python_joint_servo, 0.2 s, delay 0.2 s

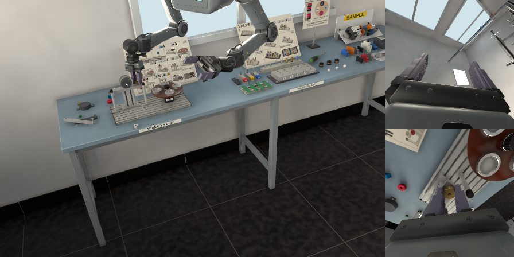R joints -25 2 0 121 20 -96 -37, 280 -279 980, 0 0 -100, -30 95 0, 25. L joints -37 9 6 126 0 17 36, 422 290 1242, 96 -6 28, 18 90 -40, 94. Torso joints 663. Base. Camera 1477 1243 1871, -61 -58 -55, -64 76 -9
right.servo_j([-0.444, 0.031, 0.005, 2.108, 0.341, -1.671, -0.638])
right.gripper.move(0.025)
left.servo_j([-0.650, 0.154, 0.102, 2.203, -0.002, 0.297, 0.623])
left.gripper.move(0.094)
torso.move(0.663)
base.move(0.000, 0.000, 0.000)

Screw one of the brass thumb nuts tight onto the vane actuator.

right.servo_j([-0.414, 0.124, -0.108, 2.089, 0.644, -1.695, 0.083])
right.gripper.move(0.000)
left.servo_j([-0.650, 0.154, 0.102, 2.203, -0.002, 0.297, 0.624])
